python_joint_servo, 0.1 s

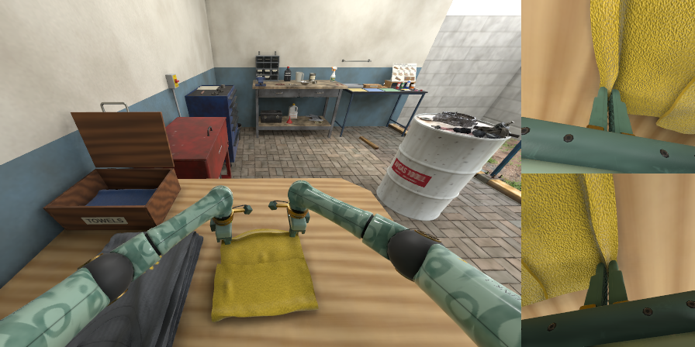R joints 65 16 -71 62 90 -99 -18, 558 -121 817, 1 2 -100, 100 1 1, 4. L joints 55 16 -57 72 84 -113 -3, 527 123 816, 0 0 -100, -99 -13 0, 4. Torso joints 344. Base. Head 0 36. Camera 151 0 1396, 81 0 -59, 0 -100 0
right.servo_j([1.138, 0.279, -1.241, 1.085, 1.569, -1.726, -0.310])
right.gripper.move(0.004)
left.servo_j([0.965, 0.277, -0.998, 1.249, 1.467, -1.975, -0.046])
left.gripper.move(0.004)
torso.move(0.344)
base.move(0.000, 0.000, 0.000)
head.move(0.001, 0.630)

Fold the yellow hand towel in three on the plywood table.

right.servo_j([1.146, 0.326, -1.244, 1.198, 1.575, -1.757, -0.237])
right.gripper.move(0.003)
left.servo_j([0.966, 0.306, -1.003, 1.333, 1.483, -2.013, 0.016])
left.gripper.move(0.002)
